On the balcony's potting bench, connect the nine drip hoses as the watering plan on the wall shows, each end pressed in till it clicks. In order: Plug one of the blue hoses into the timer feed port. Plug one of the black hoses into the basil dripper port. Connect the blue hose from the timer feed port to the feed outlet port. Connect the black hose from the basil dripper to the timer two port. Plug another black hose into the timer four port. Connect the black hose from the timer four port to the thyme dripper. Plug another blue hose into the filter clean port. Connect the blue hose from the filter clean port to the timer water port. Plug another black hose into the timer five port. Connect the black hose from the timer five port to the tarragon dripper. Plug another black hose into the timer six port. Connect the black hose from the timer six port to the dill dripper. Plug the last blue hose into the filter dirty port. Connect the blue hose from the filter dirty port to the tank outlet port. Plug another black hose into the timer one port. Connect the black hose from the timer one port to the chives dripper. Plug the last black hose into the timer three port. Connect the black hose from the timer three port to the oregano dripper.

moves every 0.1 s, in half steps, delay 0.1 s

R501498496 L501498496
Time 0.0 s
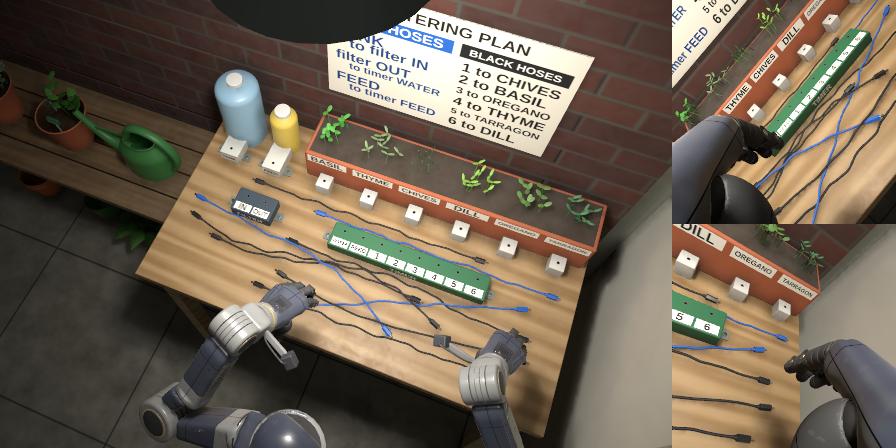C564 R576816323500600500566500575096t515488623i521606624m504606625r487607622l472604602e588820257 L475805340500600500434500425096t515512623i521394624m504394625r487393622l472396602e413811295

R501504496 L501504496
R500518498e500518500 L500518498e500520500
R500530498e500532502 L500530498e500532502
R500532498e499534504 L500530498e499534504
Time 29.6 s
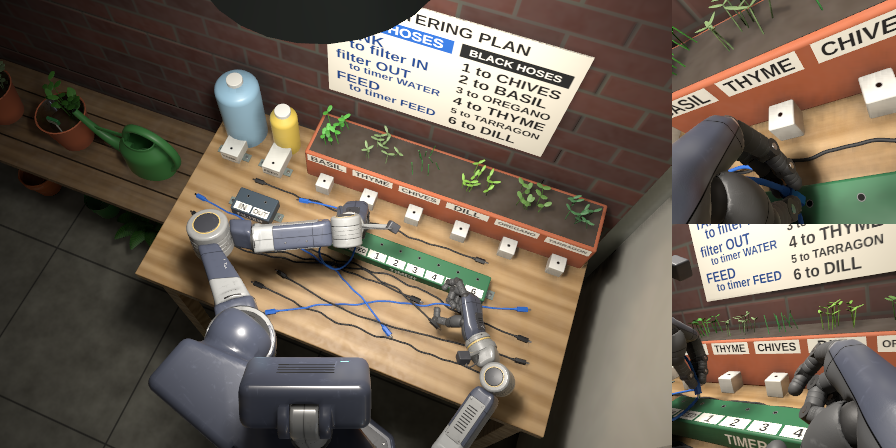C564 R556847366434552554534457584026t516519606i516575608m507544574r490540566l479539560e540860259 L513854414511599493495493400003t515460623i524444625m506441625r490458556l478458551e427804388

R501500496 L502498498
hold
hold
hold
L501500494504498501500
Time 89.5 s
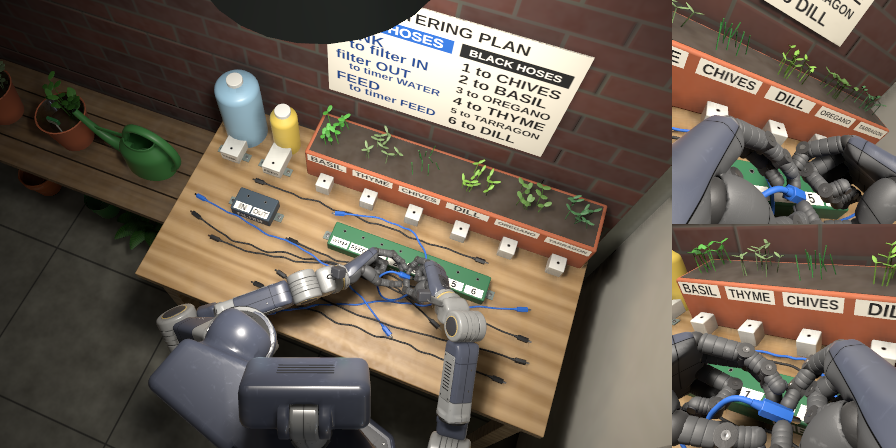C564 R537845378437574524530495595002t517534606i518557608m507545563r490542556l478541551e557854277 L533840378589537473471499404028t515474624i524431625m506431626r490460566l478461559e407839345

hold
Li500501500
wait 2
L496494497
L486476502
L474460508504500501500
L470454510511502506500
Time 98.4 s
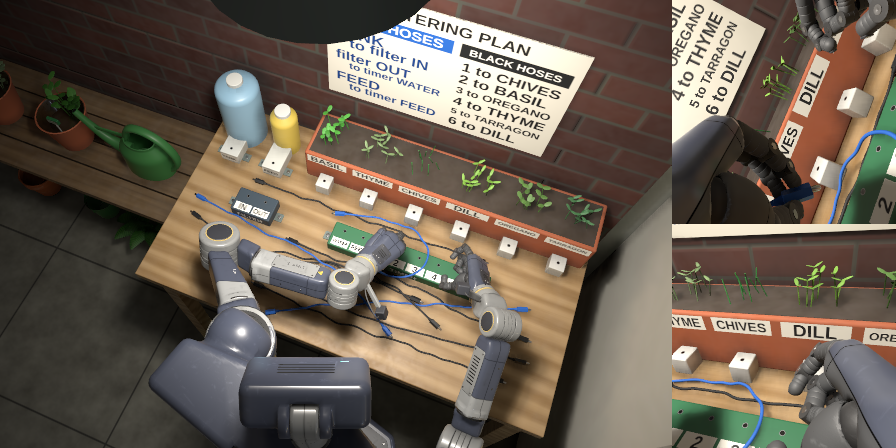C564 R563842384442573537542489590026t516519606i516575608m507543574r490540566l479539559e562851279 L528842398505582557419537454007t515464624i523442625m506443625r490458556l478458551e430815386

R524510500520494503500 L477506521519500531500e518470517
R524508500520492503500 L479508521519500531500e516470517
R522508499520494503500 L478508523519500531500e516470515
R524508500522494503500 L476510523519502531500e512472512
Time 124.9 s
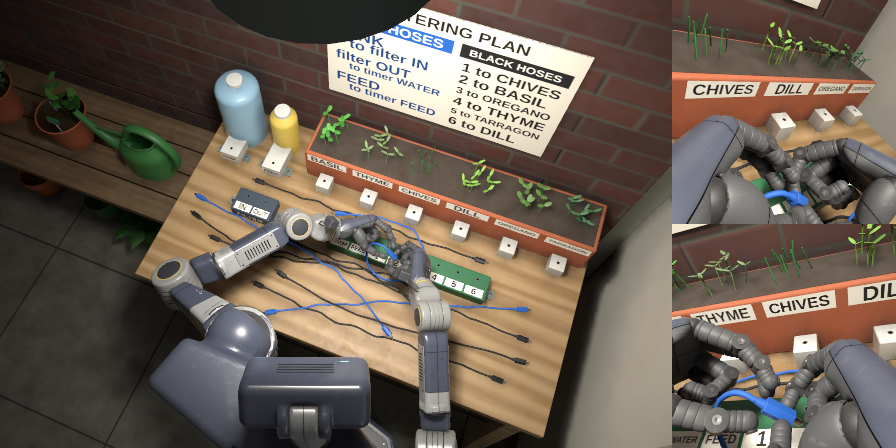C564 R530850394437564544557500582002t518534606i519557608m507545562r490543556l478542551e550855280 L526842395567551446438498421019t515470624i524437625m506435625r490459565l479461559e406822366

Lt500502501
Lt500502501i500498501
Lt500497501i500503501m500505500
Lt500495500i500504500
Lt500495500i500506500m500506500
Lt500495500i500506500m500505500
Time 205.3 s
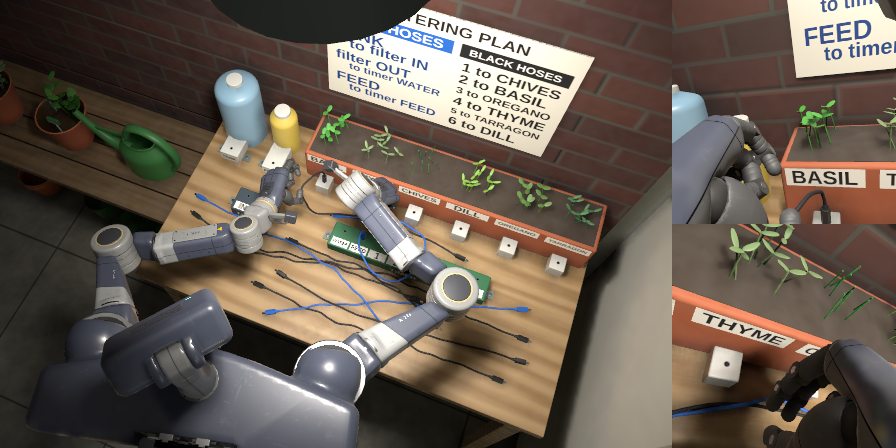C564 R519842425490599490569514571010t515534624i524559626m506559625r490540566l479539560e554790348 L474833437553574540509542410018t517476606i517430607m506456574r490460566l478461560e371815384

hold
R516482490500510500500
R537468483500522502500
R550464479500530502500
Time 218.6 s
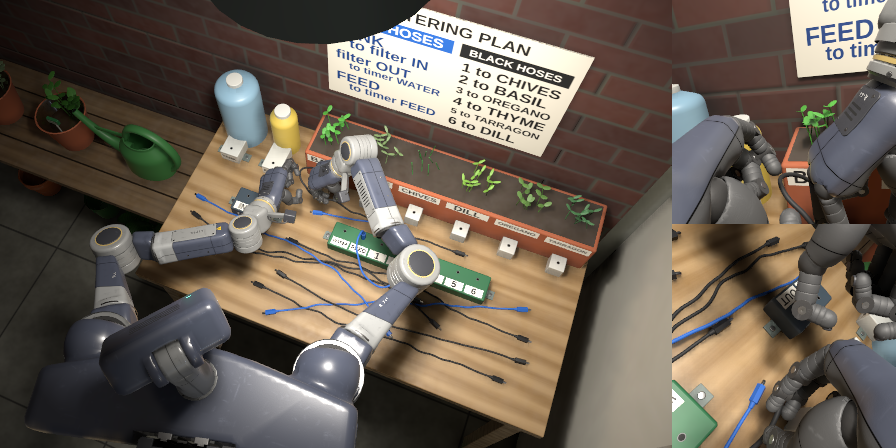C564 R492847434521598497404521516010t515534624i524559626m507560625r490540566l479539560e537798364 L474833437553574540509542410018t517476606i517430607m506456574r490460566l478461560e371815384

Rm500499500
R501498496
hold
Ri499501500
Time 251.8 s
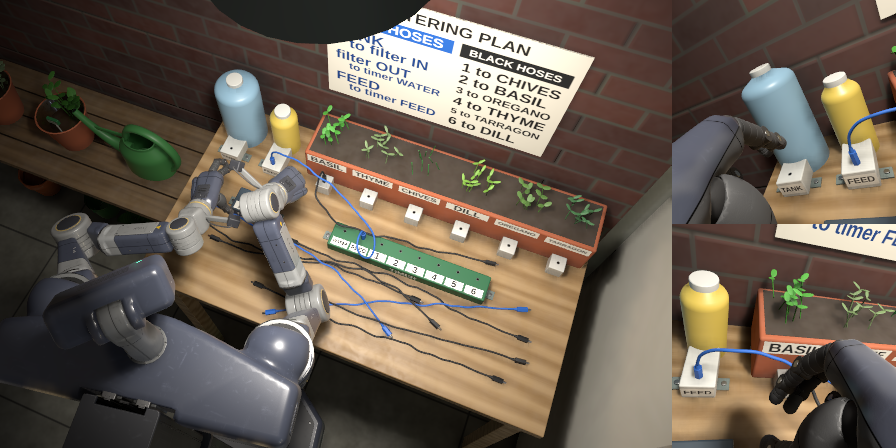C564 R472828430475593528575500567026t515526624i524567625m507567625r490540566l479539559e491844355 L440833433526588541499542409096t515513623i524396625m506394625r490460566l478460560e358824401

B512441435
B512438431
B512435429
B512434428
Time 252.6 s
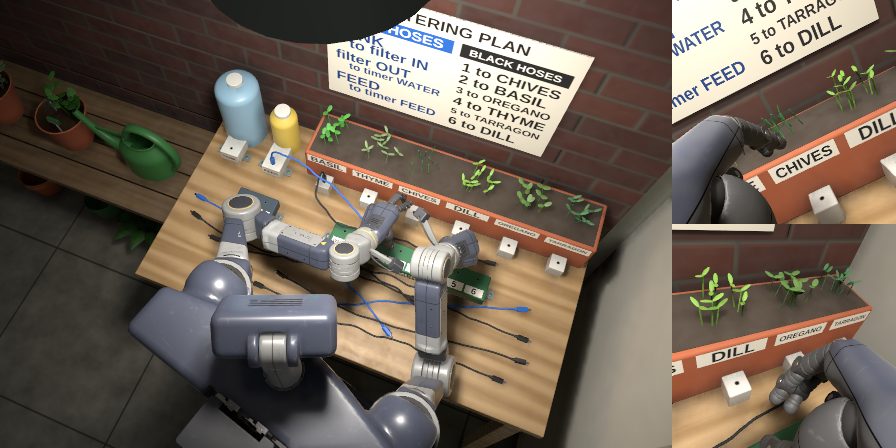C564 R568828389488593535595500532026t515526624i524567625m506567625r490540566l479539559e554844316 L540833405540588527464542417096t515513623i524396625m506394625r490460566l478460560e446824408

B510450444
B509456452
B508463460
B506472469
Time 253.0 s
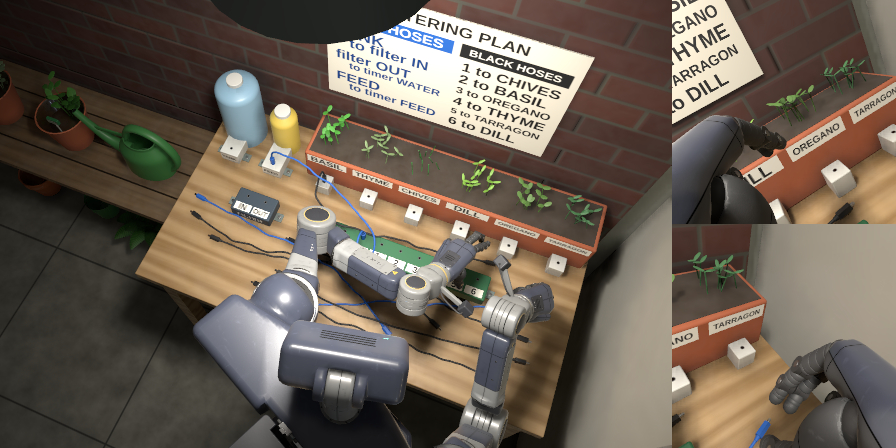C564 R604828359494593537599500515026t515526624i524567625m507567625r490540566l479539559e577844291 L579833380544588520450542424096t515513623i524396625m506394625r490460566l478460560e487824399

B505481478
B503490489
hold
hold
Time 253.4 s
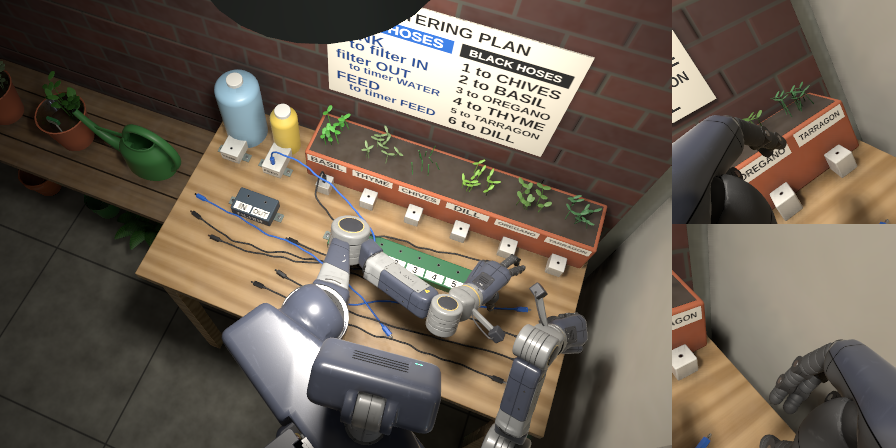C564 R617828345497593538600500508026t515526624i524567625m506567625r490540566l479539559e585844279 L594833368545588517445542428096t515513623i524396625m506394625r490460566l478460560e503824394

hold
hold
hold
hold
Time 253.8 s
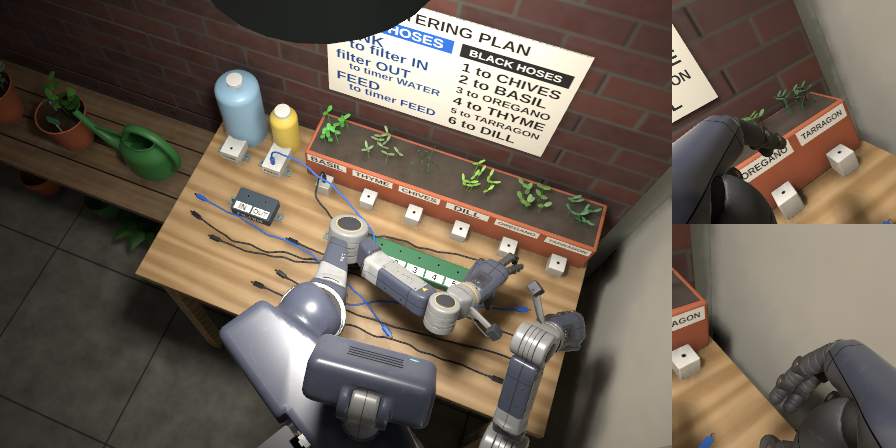C564 R616828346497593537600500508026t515526624i524567625m506567625r490540566l479539559e585844279 L592833369545588517445542428096t515513623i524396625m506394625r490460566l478460560e502824394

hold
hold
hold
L495500509501510506500t500490501i500505500m500505500
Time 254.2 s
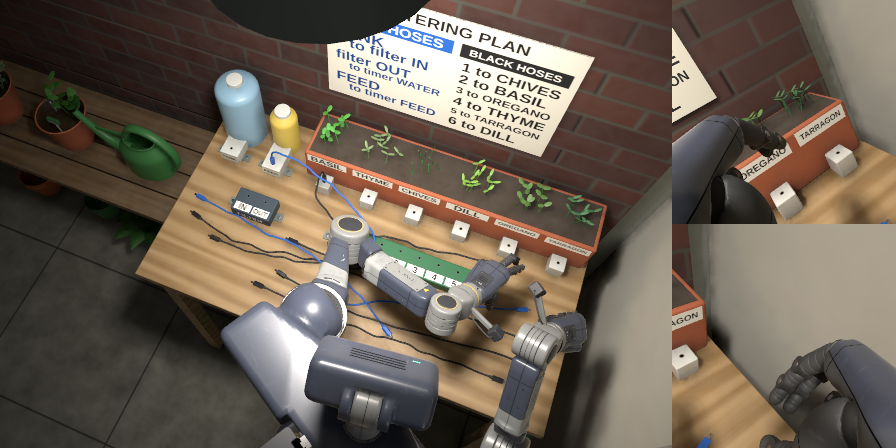C564 R616828346497593537600500508026t515526624i524567625m507567625r490540566l479539559e585844279 L593833368545588517445542428096t515513623i524396625m506394625r490460566l478460560e503824394

L493502519502520512500t500483501i500512500m500512500
L492502527502524516500t500485501i500510500m500512500
L489502531501528518500t500487500i500506498m500512500
L489502533501530520500t500486500i500508499m500512500
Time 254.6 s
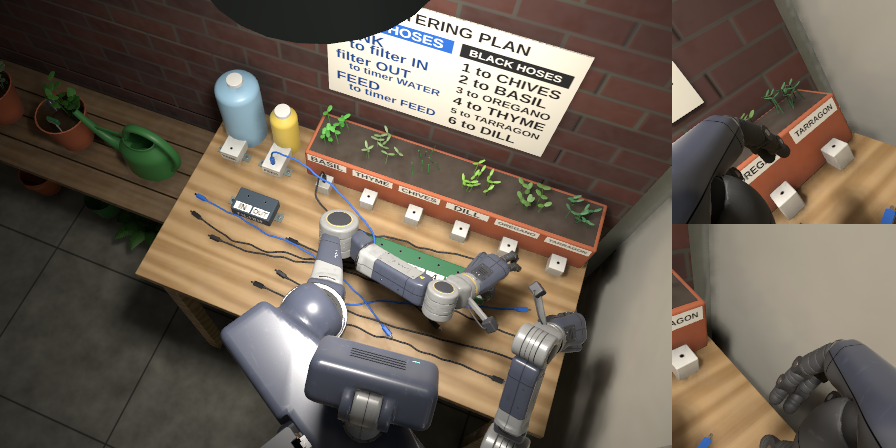C564 R616828346497593537600500508026t515526624i524567625m507567625r490540566l479539559e585844279 L592834372539591512433538436077t515498624i523408626m506404625r490460566l478460560e496821397

R498498498 L489504533501530520500t500486500i500511500m500512500e456456524
L491504531501530520500t500488500i500513500m500512500e460452524
L491502531501530518500t500490500i500512500m500512500
L492502529501530518500t500492500i500512500m500512500
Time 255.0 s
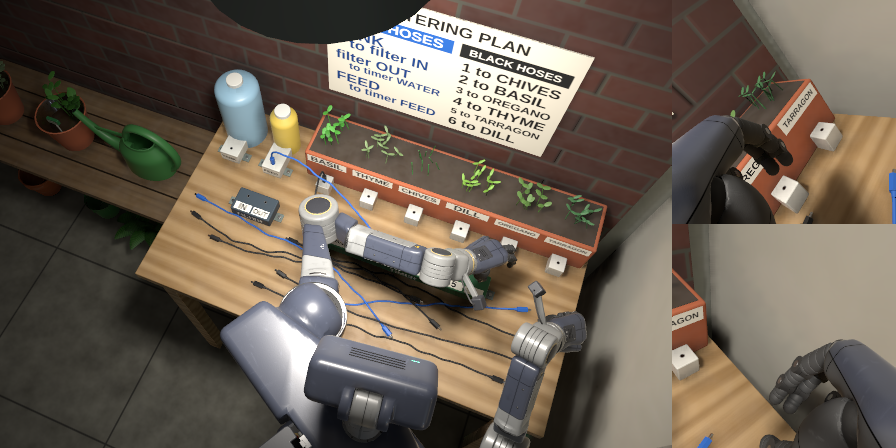C564 R616828346497593537600500508026t515526624i524567625m507567625r490540566l479539559e585844279 L589835379527596505415526454049t515482624i523419625m506419625r490460566l478460560e486812402

L490504529501530520500t500492500i500512500m500512500
L489504531501530520500t500491500i500512500m500512500
L492504529501532520500m500508500
L492504529501532518500t500497499i500502499m500502499l500500499
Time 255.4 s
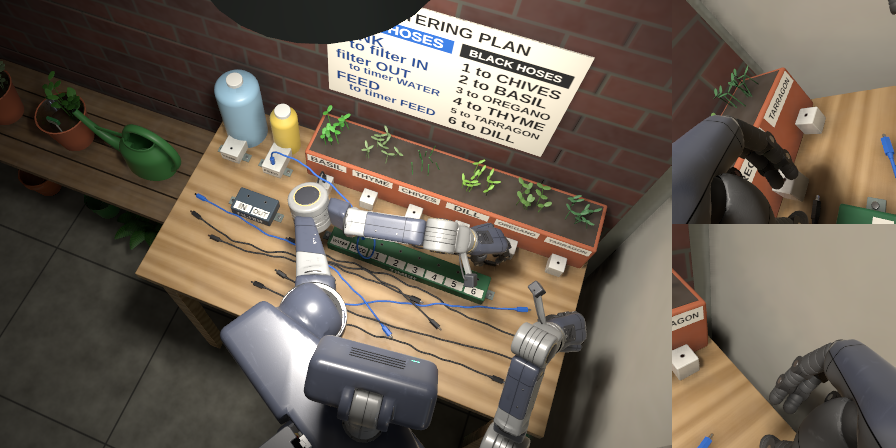C564 R616828346497593537600500508026t515526624i524567625m507567625r490540566l479539559e585844279 L586836387512599501404512475023t515472624i524434625m506434625r490460566l478460560e481804405

L492504529503530519500t500499500i500503500m500503500l500501500
L490510529503530521500t500499500i500501500m500501500e517476505
L492518527501530520500t500494498i500504499m500504499r500500499l501500499e522484503
L492534527501530520500t499500500i500501500m501500500r500500501l501500500e526500500
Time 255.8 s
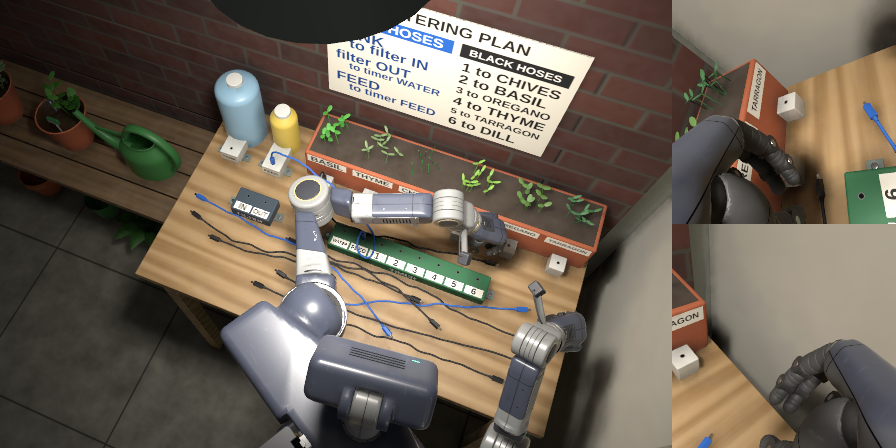C564 R616828346497593537600500508026t515526624i524567625m507567625r490540566l479539559e585844279 L584838395496600501400496501015t515468624i524439625m506439625r490460566l478461560e484798406

L490552527503530519500t500496499i500502499m500502499r500500499l500500499e527510498
L492570523502528516500t500501501i500500501m500500501r500500501l500500501e525518496
L493580519502522514500t500499500m500501500
L494572511503512509500t501495499i500502500m500503499r500500498l500499499
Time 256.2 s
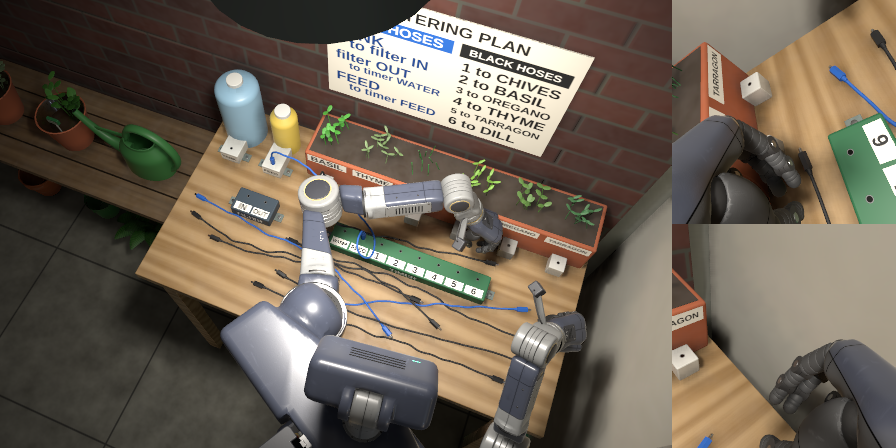C564 R616828346497593537600500508026t515526624i524567625m507567625r490540566l479539559e585844279 L582849400484599504404483520010t515465623i524441625m506440625r490460565l479461559e488800406

L497556504502506502500t500499500i500501500m500501500r499500500l501500500
L498530498t500496499i500503499m500502499r500500499l500500499
Lt499503501i500499500m500498501r500500501l500500501
hold
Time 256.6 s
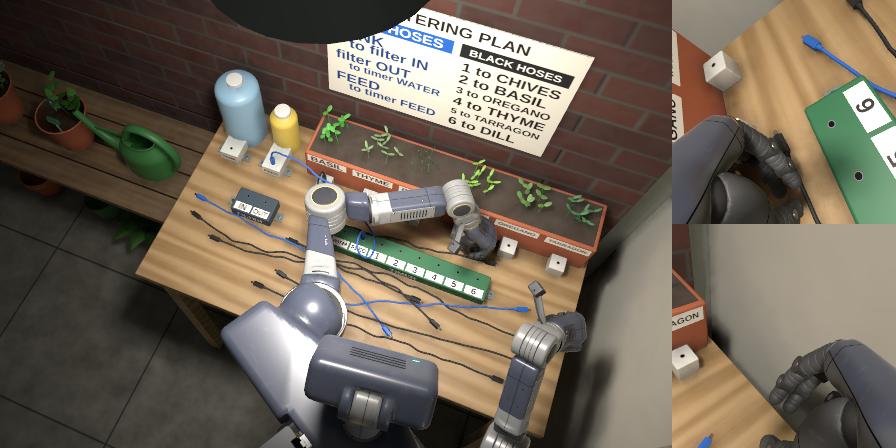C564 R616828346497593537600500508026t515526624i524567625m507567625r490540566l479539559e585844279 L581862402480598505406479527006t515463623i524442625m506442625r490460565l479461559e490806404

Lt500503501
hold
hold
L513514496500498500500
L525530494500496500500
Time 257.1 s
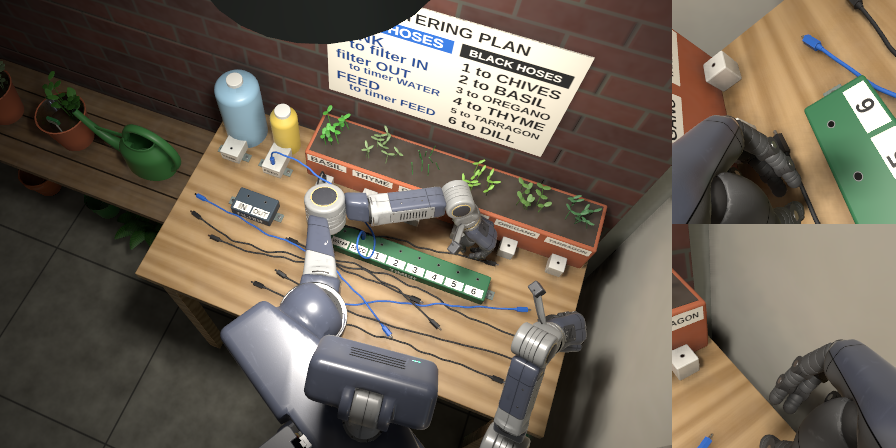C564 R616828346497593537600500508026t515526624i524567625m507567625r490540566l479539559e585844279 L581862402480598506406479526010t515465624i524441625m506440625r490460566l478461560e490806404

L521534493
L511528494
L503520490e509504497
L502512486
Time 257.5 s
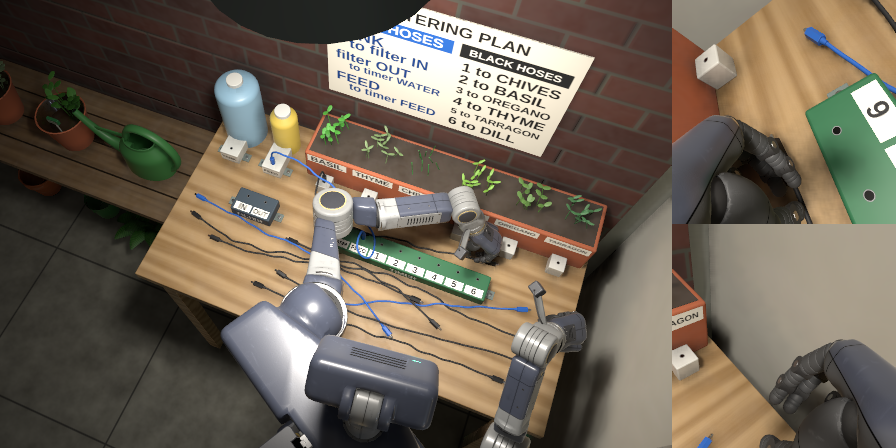C564 R616828346497593537600500508026t515526624i524567625m507567625r490540566l479539559e585844279 L585869401480598505405479525010t515465624i524441625m506440625r490460566l479461560e494809403

L515504482
L530502476
L538500475
L542500478
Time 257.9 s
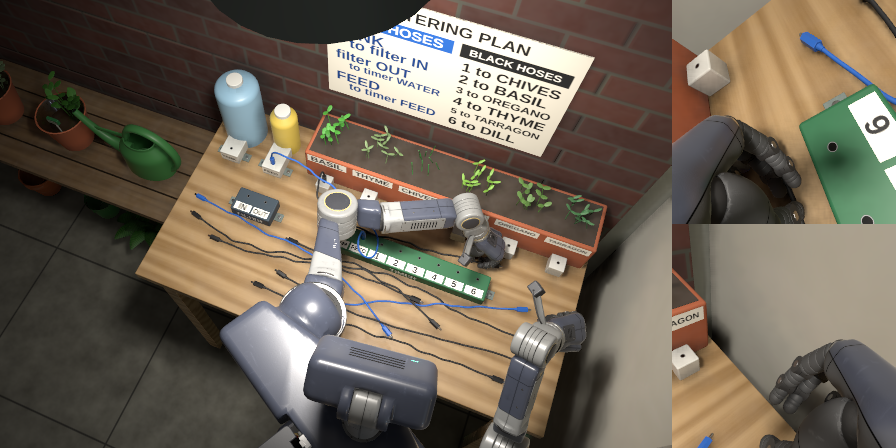C564 R616828346497593537600500508026t515526624i524567625m507567625r490540566l479539559e585844279 L589870398480598505405480525010t515465624i524441625m506441625r490460566l479461560e498809402

L541498480
L539498482
L535494483
L526486486e531484495
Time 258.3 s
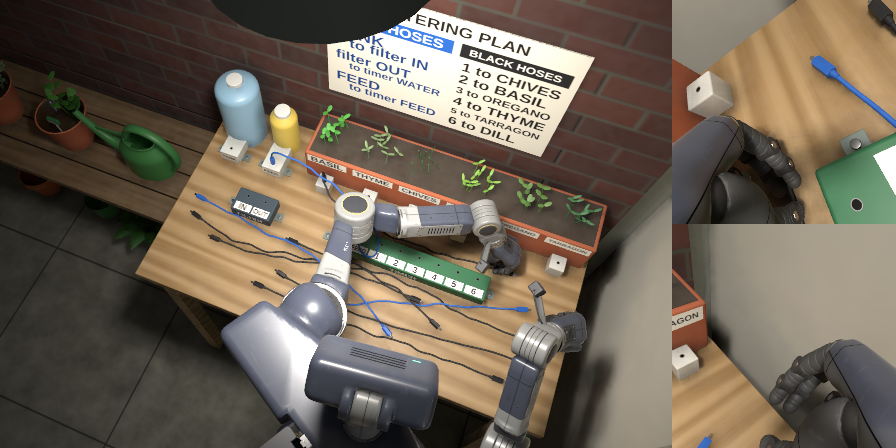C564 R616828346497593537600500508026t515526624i524567625m507567625r490540566l479539559e585844279 L598871394480598505405479525010t515465624i524441625m506441625r490460566l479461560e507809400

L513470492
L503452496
L498428498
L498412500
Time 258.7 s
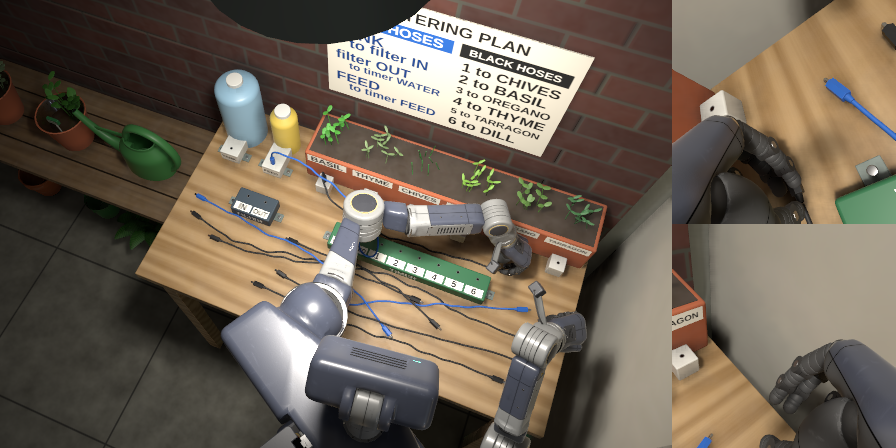C564 R616828346497593537600500508026t515526624i524567625m507567625r490540566l479539559e585844279 L602865392480598505405479525010t515465624i524441625m506440625r490460566l479461560e511805400

L498420498e507458507
L498440498
L498468498
hold
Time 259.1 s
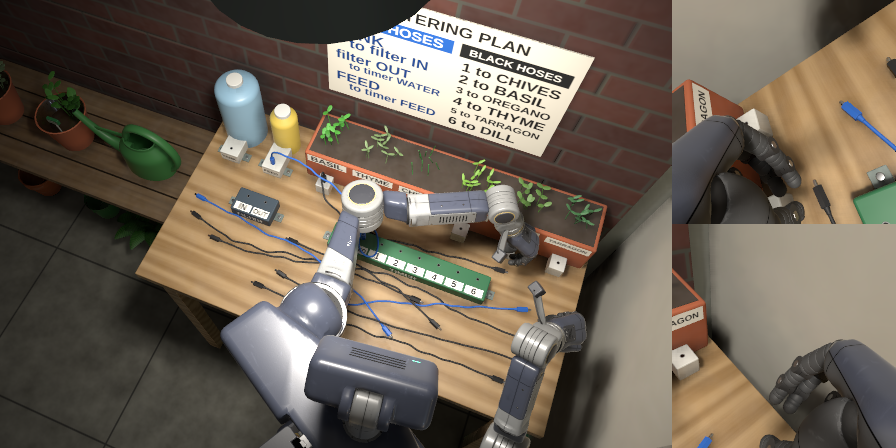C564 R616828346497593537600500508026t515526624i524567625m507567625r490540566l479539559e585844279 L602848393480598505405480525010t515465624i524441625m506440625r490460566l479461560e511797402

L500498498
hold
L498500498
L492508501500510500500
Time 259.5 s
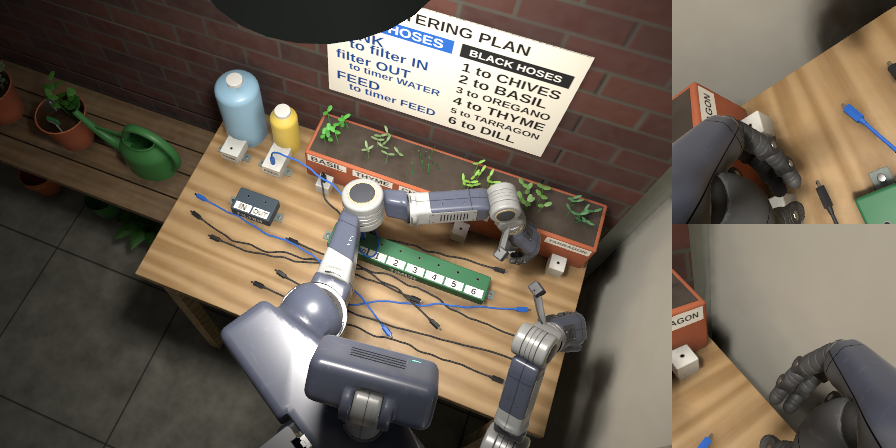C564 R616828346497593537600500508026t515526624i524567625m507567625r490540566l479539559e585844279 L602847392480598505405479525010t515465624i524441625m506440625r490460566l479461560e511796402

L485518506500520500500
L483524507500526500500
L483526507500530500500
L481526507500532500500
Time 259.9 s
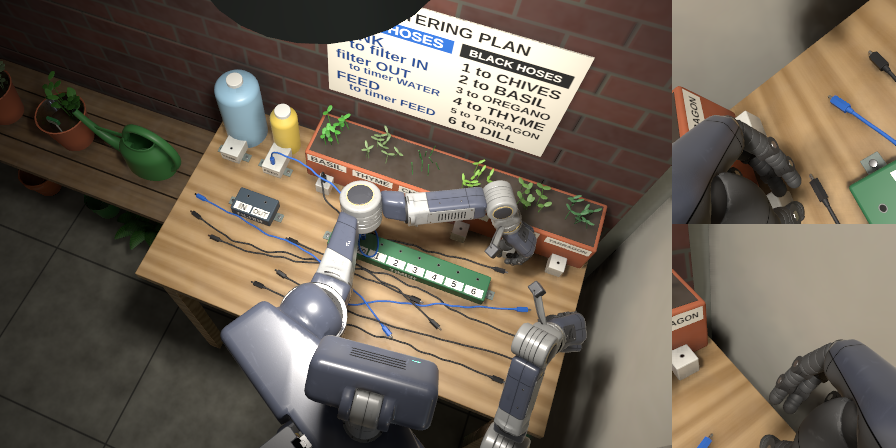C564 R616828346497593537600500508026t515526624i524567625m507567625r490540566l479539559e585844279 L600851394481598508409479537010t515465624i524441625m506440625r490460566l479461560e510799402

L481528507502530500500
L481526507500530500500
L481528507500530500500e503510496
L485534506500524500500e507512495
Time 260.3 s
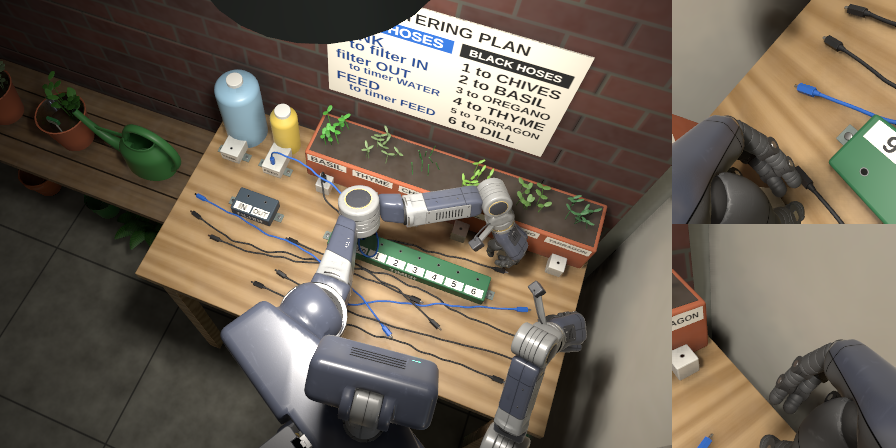C564 R616828346497593537600500508026t515526624i524567625m507567625r490540566l479539559e585844279 L596857396483598512421479557010t515465624i524441625m506440625r490460566l479461560e509803401

L489542504500518500500e505518493
L494544501500510500500
L498538498
L501528496
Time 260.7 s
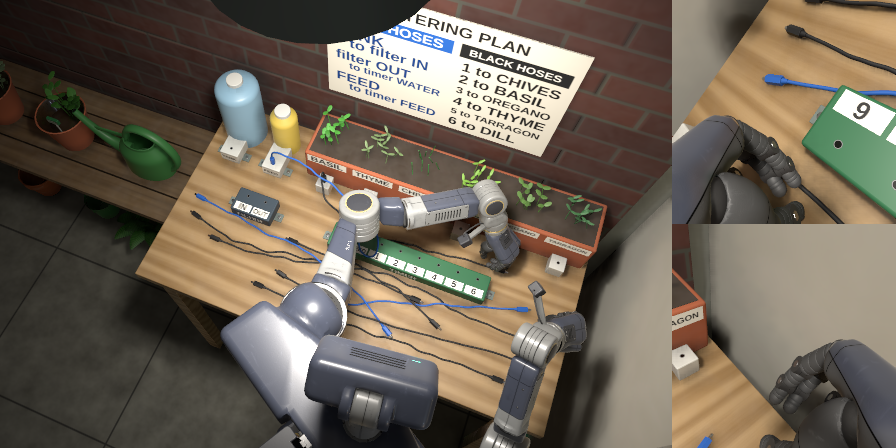C564 R616828346497593537600500508026t515526624i524567625m507567625r490540566l479539559e585844279 L593867398485598514430479568010t515465624i524441625m506440625r490460566l479461560e509808400

L503518492
L513510480
L523508469
L522506463m501494503
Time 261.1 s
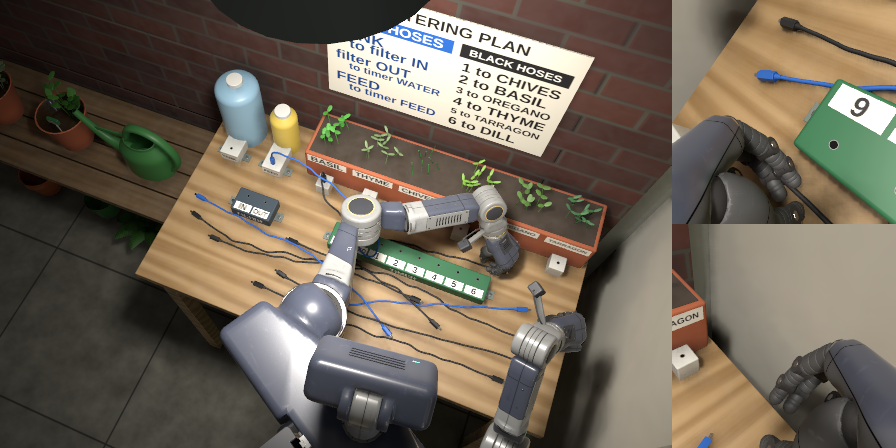C564 R616828346497593537600500508026t515526624i524567625m506567625r490540566l479539559e585844279 L595870395485598514429480568007t515465624i524441625m506447622r490460566l479461560e512809398

L515502458m501491504
L506498462m501489505e508494499
L498490473m501488505
L494470487m501488504
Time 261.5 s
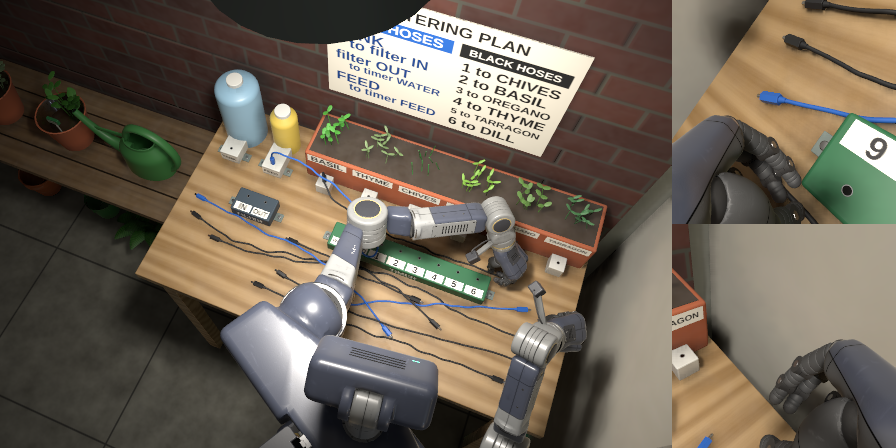C564 R616828346497593537600500508026t515526624i524567625m507567625r490540566l479539559e585844279 L599870388485598514429480568007t515465624i524441625m506445623r490460566l479461560e513809398

L492444499m500492503
L491418507m500501499
L488406510m499505498e496452514
L489414508m500506498
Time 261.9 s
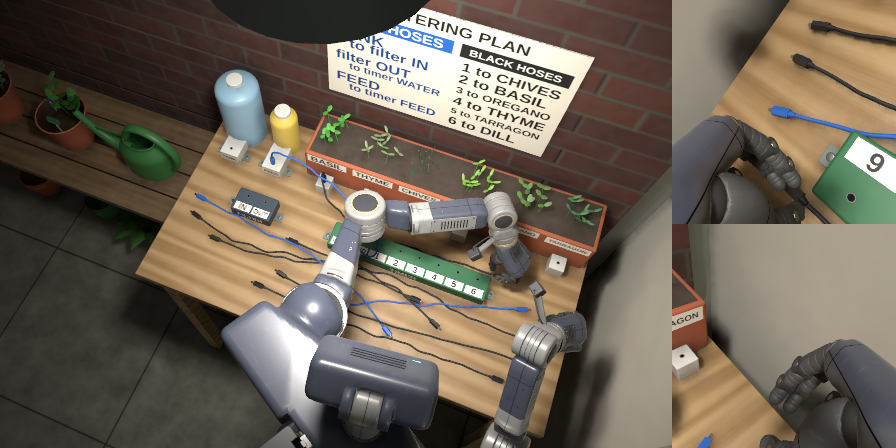C564 R616828346497593537600500508026t515526624i524567625m507567625r490540566l479539559e585844279 L597858388485598514429479568013t515466624i524441625m507434627r490460566l479461560e512804400

L491434505
L496466501
L500488500
hold
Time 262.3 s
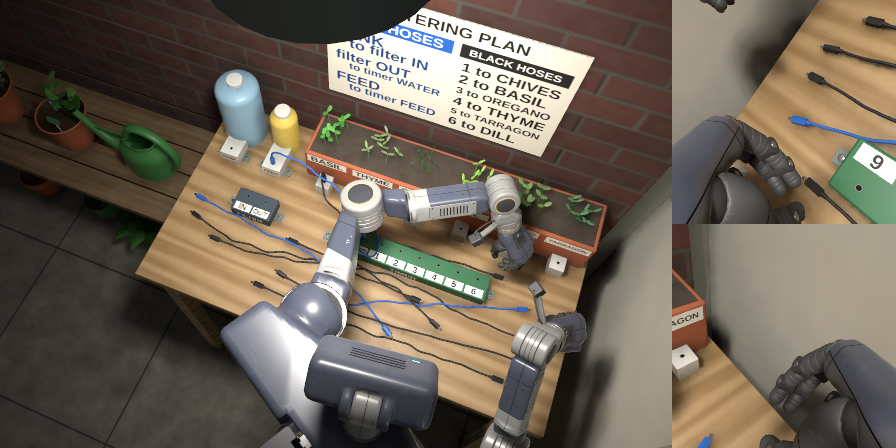C564 R616828346497593537600500508026t515526624i524567625m507567625r490540566l479539559e585844279 L596844390485598514429479568010t515466624i524441625m507440625r490460566l479461560e511797402

hold
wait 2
L496500497
hold
hold
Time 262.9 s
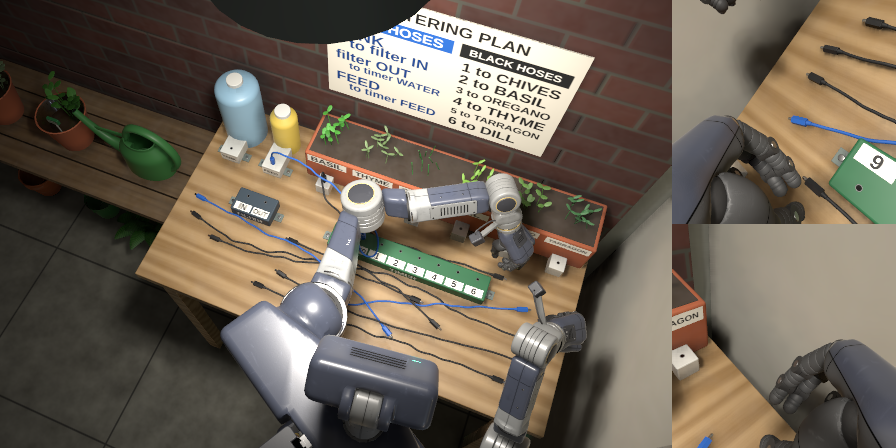C564 R616828346497593537600500508026t515526624i524567625m507567625r490540566l479539559e585844279 L595844390485598514429479568010t515466624i524441625m507440625r490460566l479461560e511797402

hold
Rt500499500i500502500m500499500
Rt500491501i499511502m499493496
Rt499477502i496525502m498481478
Rt500468500i494532499m499480462
Rt500471497i494526496m502488460
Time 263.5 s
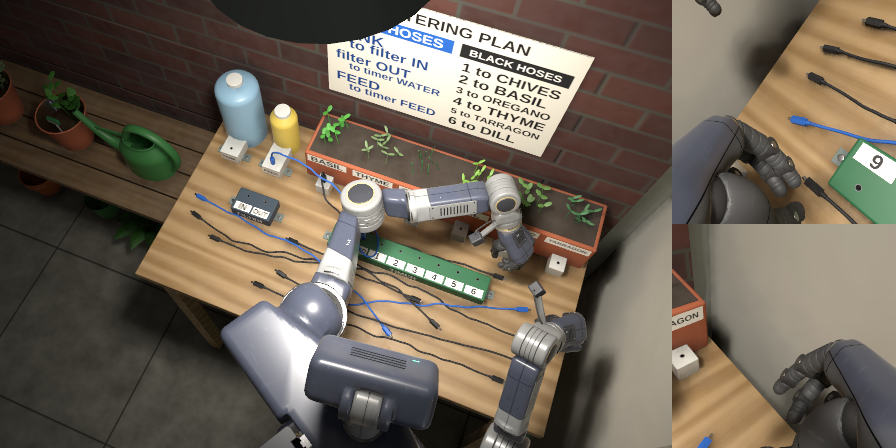C564 R616828346497593537600500508043t514511627i521586628m503552611r490540566l479539559e585844279 L595844390485598514429479568010t515466624i524441625m507440625r490460566l479461560e511797402

Ri495514496m502495476
Rm500497490
Rm500499494
hold
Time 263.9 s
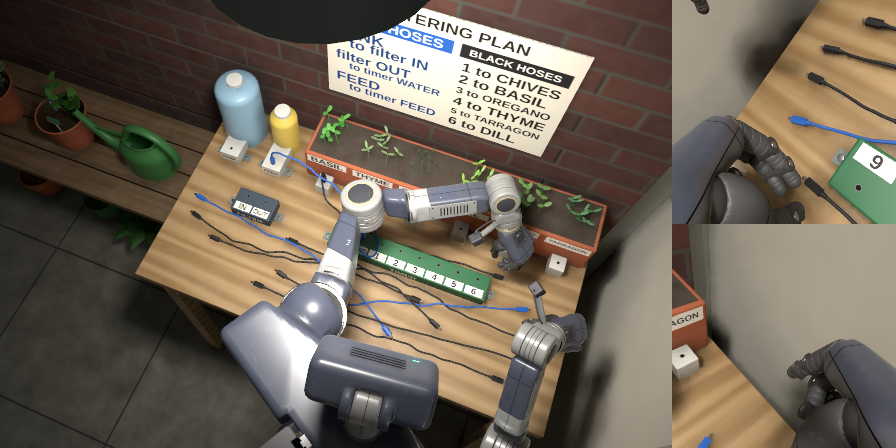C564 R616828346497593537600500508070t515488623i515603625m506543577r490540566l479539559e585844279 L595844390485598514429479568010t515466624i524441625m507440625r490460566l479461560e511797402

hold
hold
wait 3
R497500506498492498500t500509501i499495501 L494488501494492499500t500506500i500494500m500494500
R494502515496484497500t501515501i500488501 L489476504488480496500t500509500i500491500m500491500
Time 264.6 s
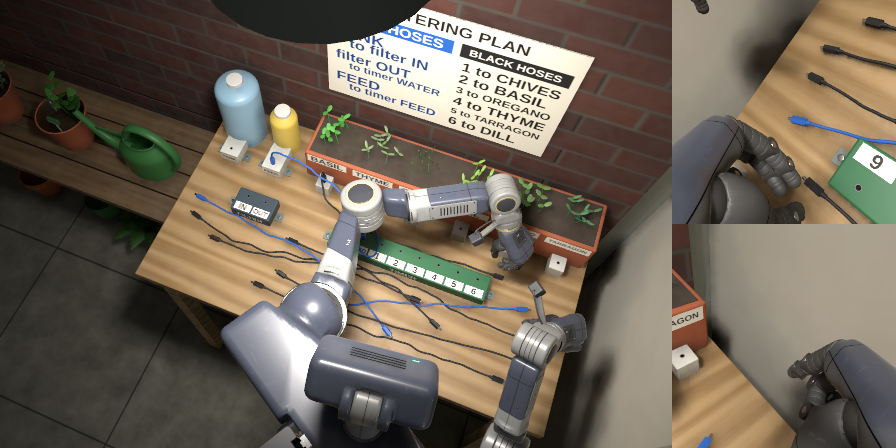C564 R616828346497593537600500509070t515488623i515603625m506544574r490540566l479539559e585844279 L595844390485598513429480567011t515466624i524441625m507440625r490460566l479461560e511797402

R490502523497480495500t500515498i500489500 L485470508485474494500
R490504527495476495500t500512492i500493498 L482468509481470493500
R490504527495474495500t501513485i500492489 L482468509481468493500e460504510
R492504527495474493500t501510485i501488482 L483472507481470493500
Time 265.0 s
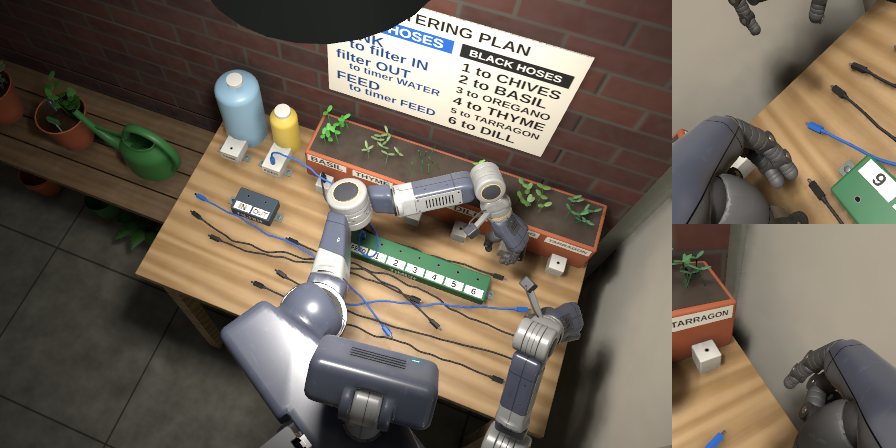C564 R614829352494594533597497526044t515508619i515589625m506544574r490540566l479539559e585843280 L592838391489599498415491553028t515474624i524432625m507432625r490460566l479461560e504799404

R492504527495474493500t501512490i501490485 L483478507481470493500
R490504527495474495500t500510496i501491492 L483482507481470495500
R490504527495474495500t501510498i501490498 L482488509481468495500
R492504529495474495500t501508499i501489499 L483494507481468493500
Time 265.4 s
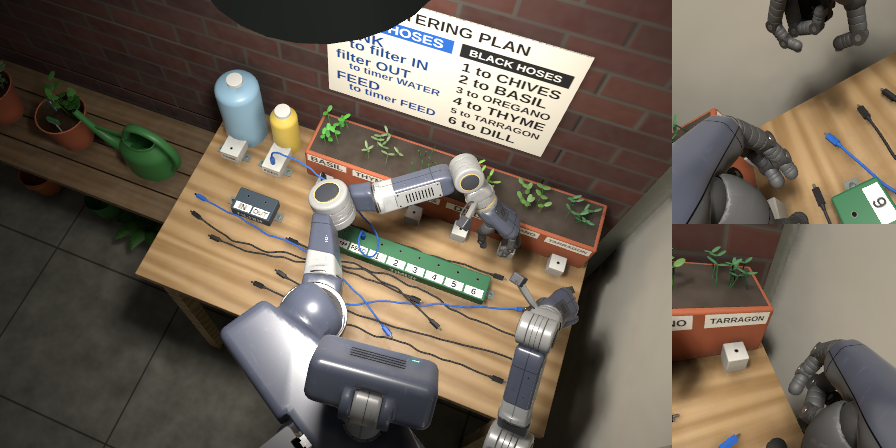C564 R612830359492596526588494547020t517523607i517573608m506544574r490540566l479539559e587841281 L588833393497598479404503529028t515475624i524432625m507431625r490460566l479461560e491803405

R490502527495474495500t500499499i500499499m500500499 L483498507481470493500e454524497
R490504527495472493500t499496500i500498500m501500500 L483500507481470493500e456522495
R492504527495472493500t500499500i500497500m500500501 L481500507481470493500
R490504527495474495500t501502500m500500501 L481500507481470493500
